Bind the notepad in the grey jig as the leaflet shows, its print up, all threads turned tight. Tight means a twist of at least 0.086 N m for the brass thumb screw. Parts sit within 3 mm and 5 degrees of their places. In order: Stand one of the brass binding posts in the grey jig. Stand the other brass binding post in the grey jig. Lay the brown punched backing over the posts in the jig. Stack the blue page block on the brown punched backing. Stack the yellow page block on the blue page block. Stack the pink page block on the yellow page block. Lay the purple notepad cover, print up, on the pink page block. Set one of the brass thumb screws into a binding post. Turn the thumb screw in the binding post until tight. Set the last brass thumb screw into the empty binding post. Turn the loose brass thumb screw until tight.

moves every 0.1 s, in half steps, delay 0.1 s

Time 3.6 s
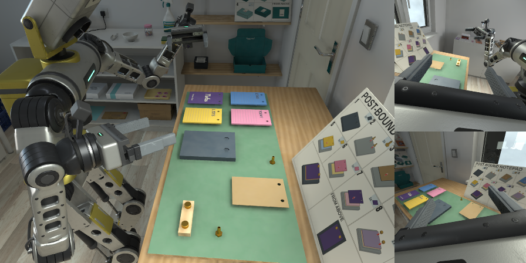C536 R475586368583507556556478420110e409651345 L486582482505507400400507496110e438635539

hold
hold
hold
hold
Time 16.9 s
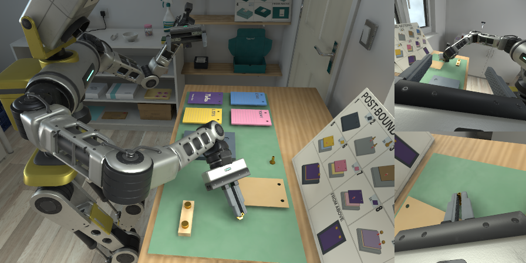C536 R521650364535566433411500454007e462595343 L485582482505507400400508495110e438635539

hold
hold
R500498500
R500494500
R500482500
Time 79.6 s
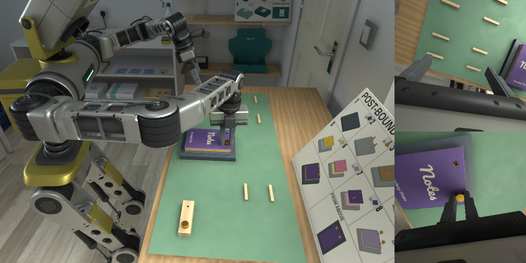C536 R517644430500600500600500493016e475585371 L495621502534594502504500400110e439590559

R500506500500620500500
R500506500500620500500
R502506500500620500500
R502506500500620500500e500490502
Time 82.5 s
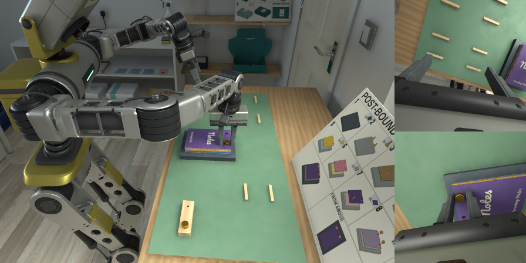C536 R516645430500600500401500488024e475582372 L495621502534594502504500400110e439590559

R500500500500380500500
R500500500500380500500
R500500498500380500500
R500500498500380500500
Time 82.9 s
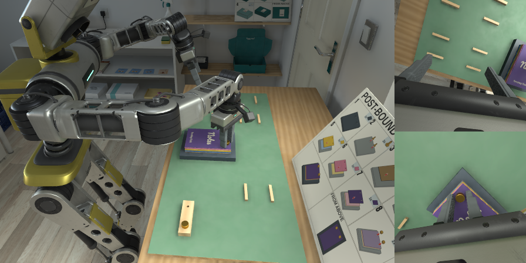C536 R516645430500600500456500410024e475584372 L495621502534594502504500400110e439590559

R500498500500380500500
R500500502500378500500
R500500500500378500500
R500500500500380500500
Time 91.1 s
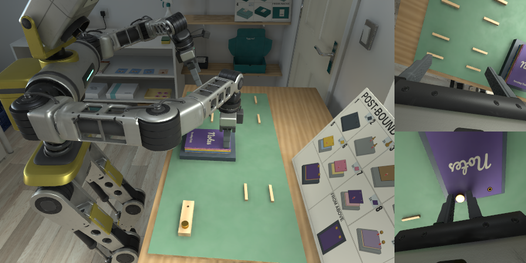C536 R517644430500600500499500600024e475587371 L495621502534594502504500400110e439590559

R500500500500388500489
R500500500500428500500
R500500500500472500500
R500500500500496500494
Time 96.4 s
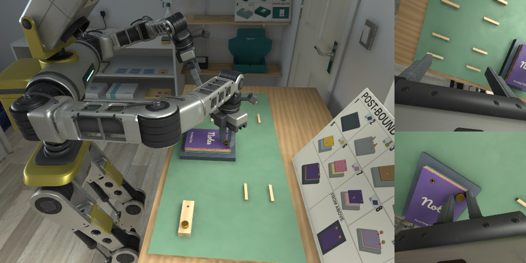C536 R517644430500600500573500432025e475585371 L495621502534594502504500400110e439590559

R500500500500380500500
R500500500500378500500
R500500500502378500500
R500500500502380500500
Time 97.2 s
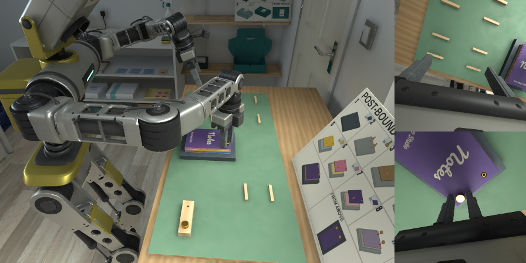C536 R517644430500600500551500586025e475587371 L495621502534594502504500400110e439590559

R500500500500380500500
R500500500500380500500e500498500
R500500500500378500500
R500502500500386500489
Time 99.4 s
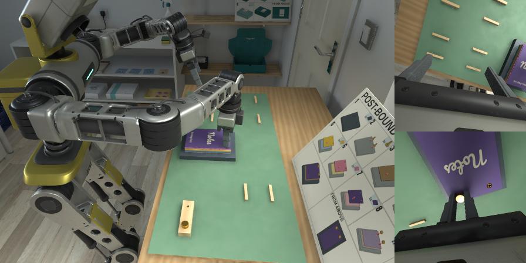C536 R517644430500600500534500594016e475587371 L495620502534594502504500400110e439590559

R500500500500622500500
R500500500500622500500
R500500500498620500500
R500500500498620500500
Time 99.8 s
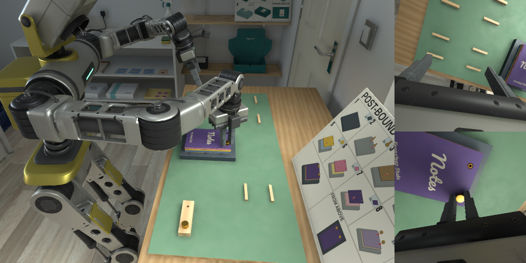C536 R517644430500600500594500533016e475587371 L495621502534594502504500400110e438589559

R498500500500620500500
R498500500500620500500e497492495
R498500500500622500500
R498498500500622502500
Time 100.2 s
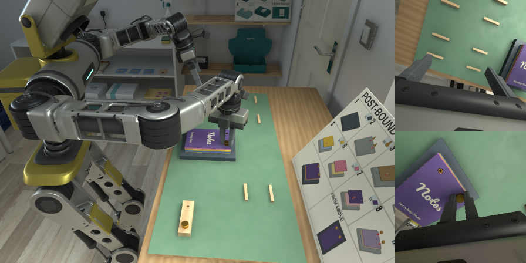C536 R517644430500600500585500448016e475586371 L495621502534594502504501400110e438590559

R498498500500620502500
R498498500500620500500
R500498500500620500500
R500498500500620500500
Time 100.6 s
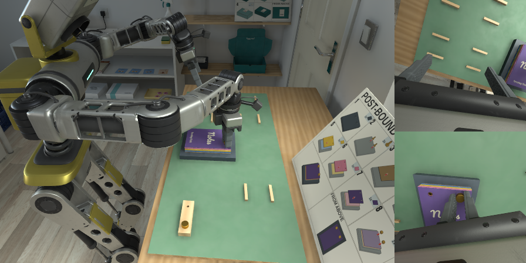C536 R517644430500600500513500401016e475585371 L495621502534594502504500400110e439590559

R500498502500622500500e500492502
R500498502500622500500
R500498502500620500500
R500498500500620500500
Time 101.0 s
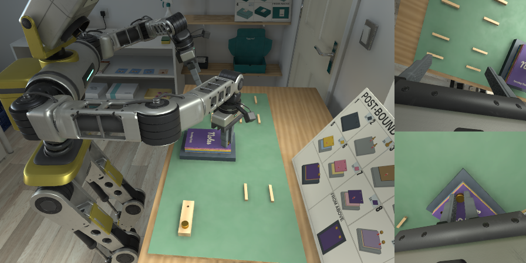C536 R517644430500600500431500428016e475584371 L495621502534594502504501400110e439590559

R500498500500622500500
R500498500500622500500e498488500
R500498500500612500510
R500498500500570500508
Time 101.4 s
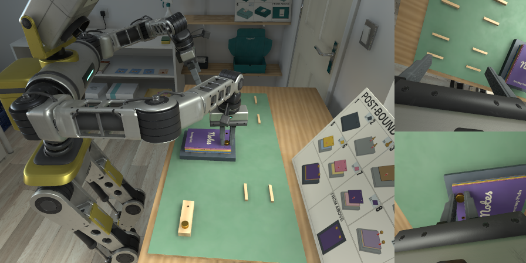C536 R517644430500600500400500508016e475583372 L495621502534594502504500400110e439590559

R500498500500526500500
hold
R500502500
R500502500500500500500
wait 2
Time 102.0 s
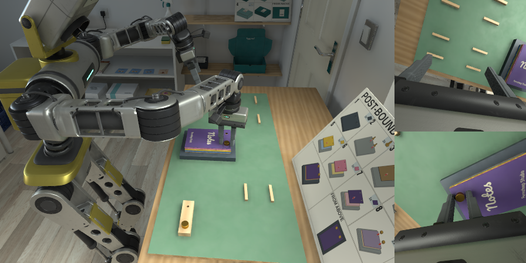C536 R517644430500600500404500528024e475582372 L495621502534594502504500400110e439590559

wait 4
R500502500500452500500
R500502500500402500500
R500500500500380500500
R500500500500380500500
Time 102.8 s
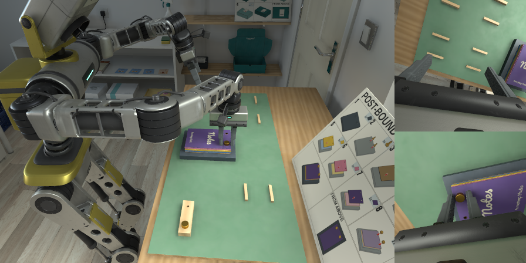C536 R517645430500600500400500494024e475583372 L495621502534594502504500400110e439590559

R498500500500380502500
R498500500500378502500
R500500500500378500500
R502500500502380498500
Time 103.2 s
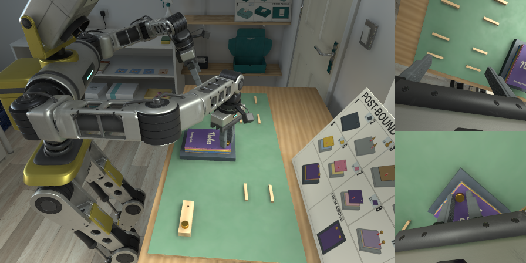C536 R516645430499600500442499419024e475584372 L495621502534594502504500400110e439590559

R500500500502380500500
R500500500500380500500
R500500500500380500500
R500500500500378500500
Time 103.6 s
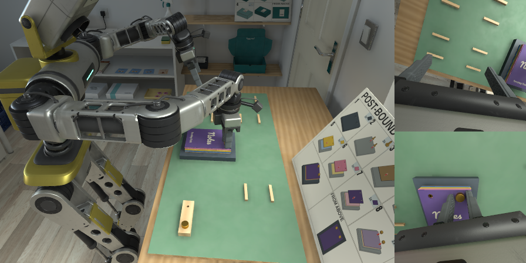C536 R517645430500600500526500403024e475585371 L495621502534594502504500400110e439590559

R500500500500378500500
R500500500500380500500
R500500500502380500500
R500500500502380500500
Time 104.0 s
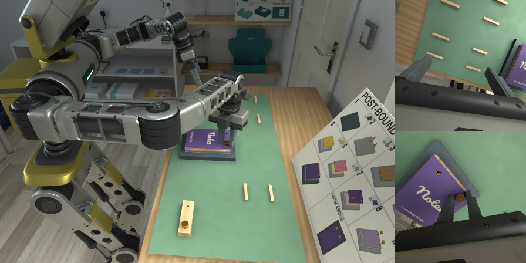C536 R517645430500600500592500460024e475586371 L495621502534594502504500400110e439590559

R500500500500380500500
R500500500500378500500
R500500500500378500500e498496498
R500500500500380500500
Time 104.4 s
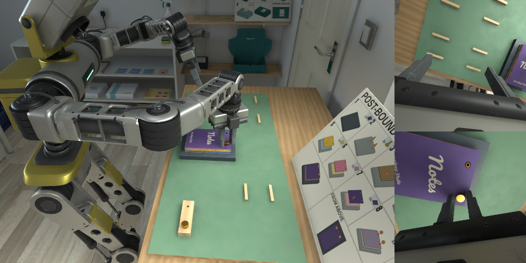C536 R517645430500600500589500546024e475587371 L495621502534594502504500400110e439590559

R500500500500380500500
R500502500500380500500
R500500500500380500500
R500500500500380500500
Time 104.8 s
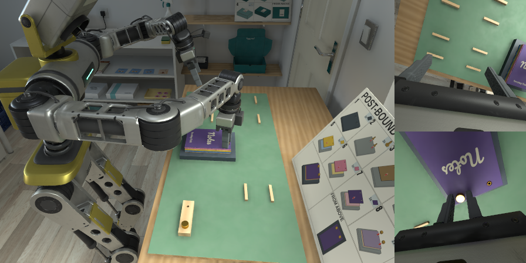C536 R517645430500600500521500598024e475587371 L495621502534594502504500400110e438590559

R500500500500378500500
R500500500500386500475
R500500500500428500500
hold
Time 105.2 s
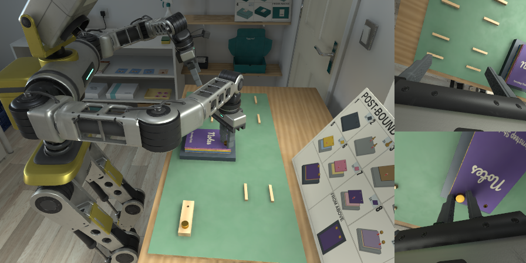C536 R517645430500600500438500579017e475588371 L495621502534594502504500400110e438590559

hold
hold
hold
R500500500500550500500
R500500500500600500500
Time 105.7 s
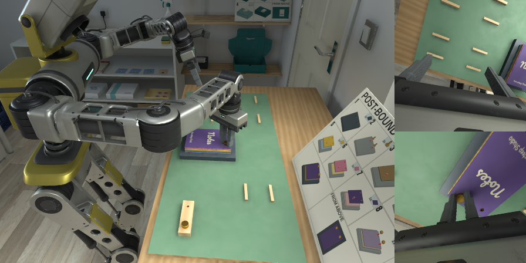C536 R517645430500600500430500571016e475588371 L495621502534594502504500400110e438590559

R500500500500620500500
R500500500500620500500
R500500500500620500500e501492504
R500500500500622500500
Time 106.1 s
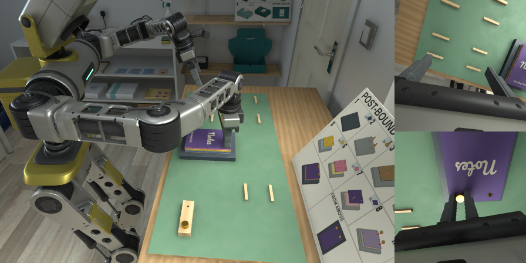C536 R517645430500600500502500600016e475588371 L495621502534594502504500400110e438590559

R500500500500622500500
R500500500500622500500
R500500500500622502500
R500500500500622502500
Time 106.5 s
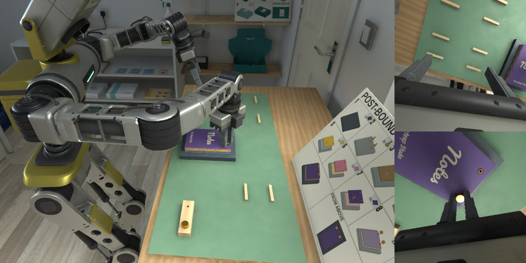C536 R517645430500600500579500561016e475587371 L495621502534594502504501400110e439591559

R500500500500620500500
R500500500500620500500
R498500500500622500500
R498500500500622500500
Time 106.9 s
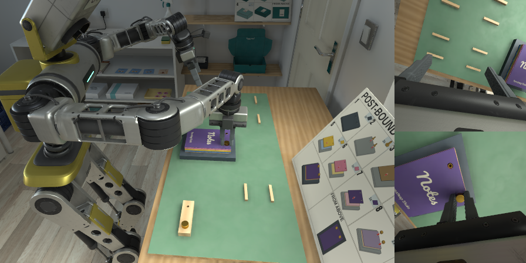C536 R517645430500600500597500477016e475586371 L495621502534594502504501400110e439591559

R498500500500622502500
R498500500500620502500
R498500500500610500500e502490502
R498500500500598500500
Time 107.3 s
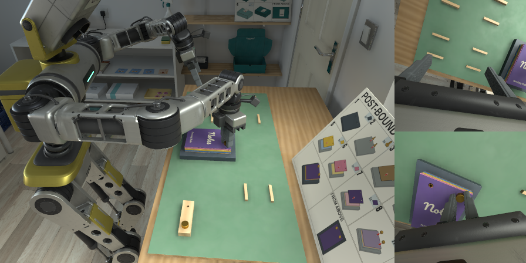C536 R517645430500600500543500410016e475586371 L495621502534594502504500400110e439591559

R498500500500592502500
R498500500500590502500
R498500500500590500500
R498500500500590500500
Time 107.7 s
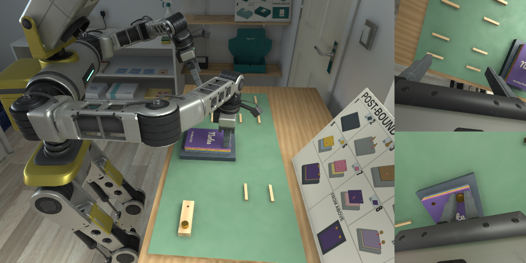C536 R517645430500600500475500403016e475585371 L495621502534594502504500400110e439590559

R500500500500592502500
R500500500500592502500
R500500500500592500500
R500500500500590500500
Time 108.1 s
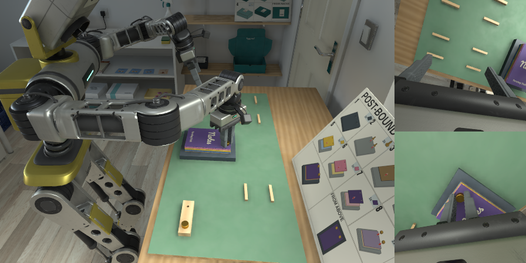C536 R517645430500600500421500439016e475584371 L495621502534594502504500400110e439590559

R500500500500590500500
R500500500500588500500
R500500500500578500500e500490502
R500500500500562500500
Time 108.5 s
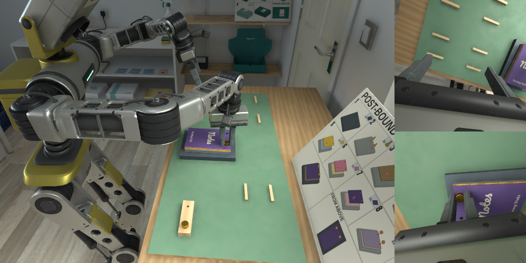C536 R517645430500600500400500500016e475583371 L495621502534594502504500400110e439590559

R500500500500536500500
hold
hold
R500500500500502500512
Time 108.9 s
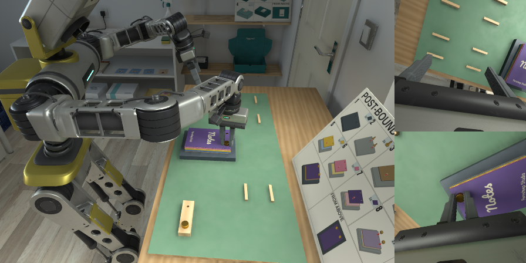C536 R517645430500600500404500528016e475582372 L495621502534594502504500400110e439590559

hold
R500500500
R500496500
R498488500500498500500
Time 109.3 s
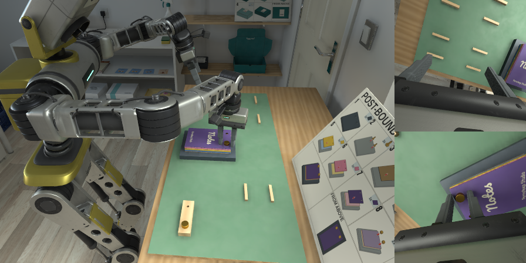C536 R517645430500600500404500529028e475582372 L495621502534594502504500400110e439590559

R497478493500492500500
R492470480500482500500
R481474453500456500500
R469484429500432500512
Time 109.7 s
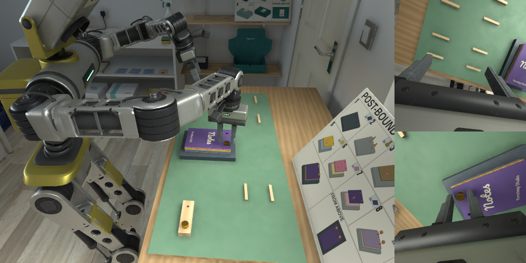C536 R516641428500600500403500523028e474580369 L495621502534594502504500400110e439590559

R461494409500414500500
R457498400500406502500
R457500398500402502500
R457500398500400500500
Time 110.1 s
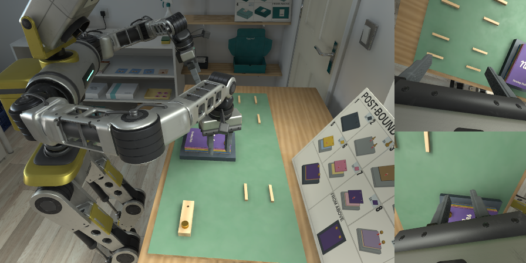C536 R508638410500600500406500465040e466580351 L495621502534594502504500400110e439590559

R455500397500400500500
R455500397500402500500
R455500397498402502500e422504430
R455502397498402502500
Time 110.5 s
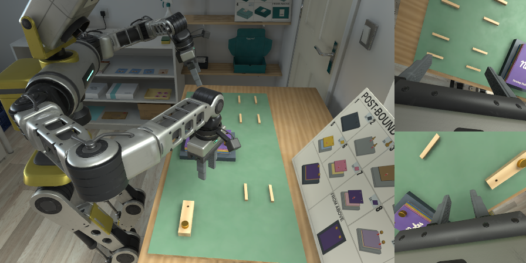C536 R499638388501600501453501411040e452583332 L495621502534594502504500400110e439590559

R457502398500402500500
R458506402500404500500
R463516417500418502500
R474528438500438502500
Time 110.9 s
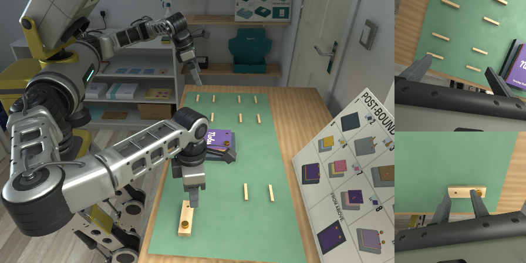C536 R490639366501600500523500403040e434585320 L495621502534594502504500400110e439590559

R487528463500464500500
R493520484498484500500
R498510498
hold
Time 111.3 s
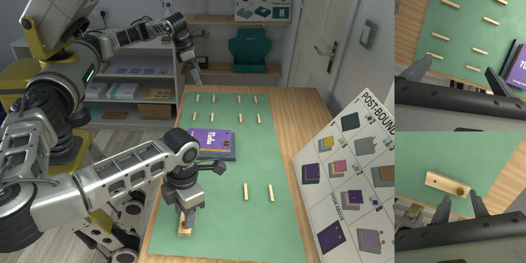C536 R486644357500600500551500414040e426588316 L495621502534594502504500400110e439590559

hold
hold
R500504500
R500510500
R498520500502500500500
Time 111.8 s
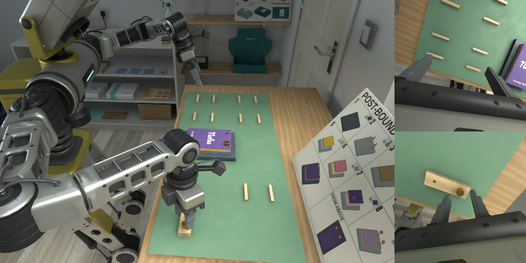C536 R486645357500600500552500414040e426588317 L495621502534594502504500400110e439590559

R498526500
R500522500
R500514500
hold
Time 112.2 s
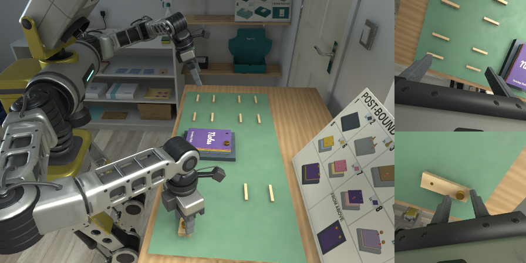C536 R486649357500600500552501414040e426589316 L495621502534594502504500400110e439590559

R500502500
R500500500500500500460
hold
hold
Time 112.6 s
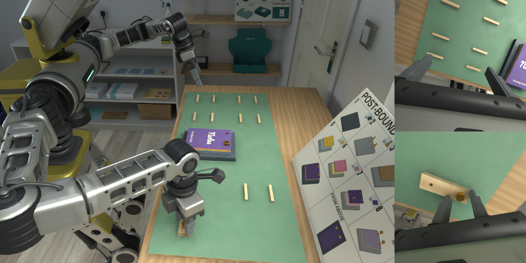C536 R486650357500600500552501414022e426589316 L495621502534594502504500400110e439590559

hold
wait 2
R502490500
R502478500
R502456502
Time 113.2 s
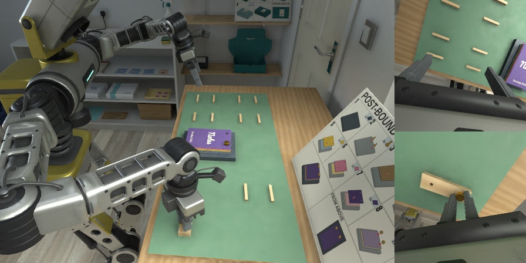C536 R486649357500600500552500414016e426589317 L495621502534594502504500400110e439590559

R501440504500494500500
R508446522500476500500
R516468544500456502500e540484516
R525486568500430500500e562480528
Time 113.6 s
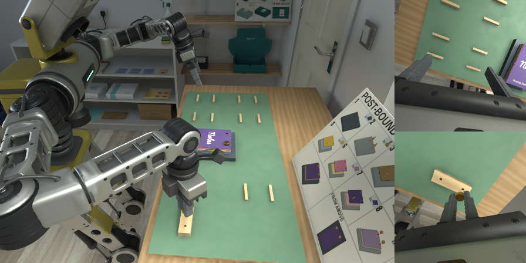C536 R487638360500600501561500421016e427587317 L495621502534594502504501400110e439590559

R532496586500408500500e572480537
R536500595500398500500
R538500597500396498500
R538500599502394498500
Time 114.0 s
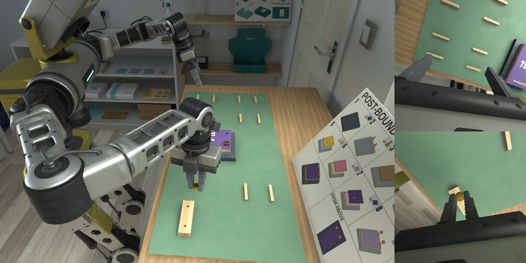C536 R494637379499600500597501477016e442583325 L495621502534594502504501400110e439590559

R536500599502394500500
R538500599500394500500
R538502597500396498500e563492575
R538500597502396498500
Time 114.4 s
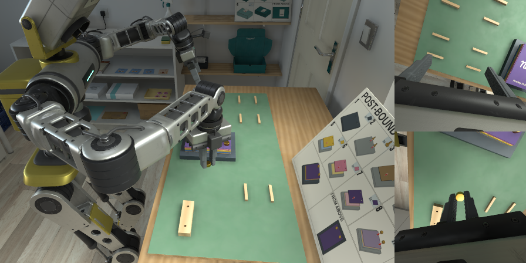C536 R502637400499600499585501552016e459583339 L495621502534594502504501400110e439590559

R536498597502394500500
R536500599500394500500
R538502599500394498500
R538500597502394498500
